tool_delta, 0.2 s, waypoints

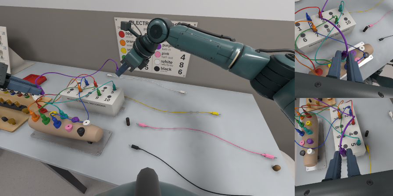R -102 258 437, -66 73 18, 27 0 96, 13. L -350 258 326, 56 74 37, 57 -1 -82, 13. Base. Head 0 42. Camera 485, 0 67 74, 100 0 0

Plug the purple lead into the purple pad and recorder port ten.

R505500550499500500487 L499530539500500500488 B500500500
